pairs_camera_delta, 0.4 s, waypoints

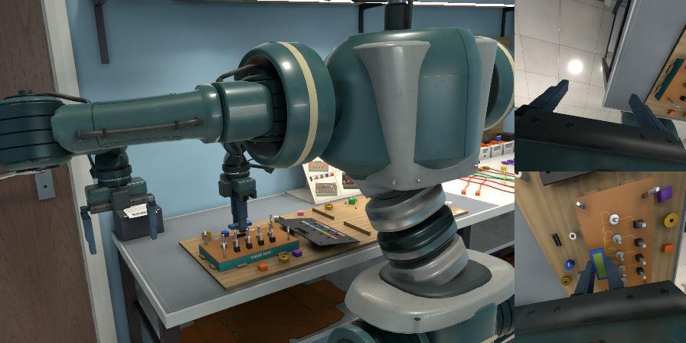R -43 128 1071, 5 97 24, 48 18 -86, 21. L -272 139 866, 6 97 24, 88 -17 45, 110. Base. Camera 448, -6 -97 -24

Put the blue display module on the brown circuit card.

R: position x=+0 y=+6 z=+1 rotation rx=+0.0 ry=-0.1 rz=+0.1 grip=-20 | L: position x=+0 y=+0 z=+0 | base forward=+0 left=+0 turn_left=+0.0
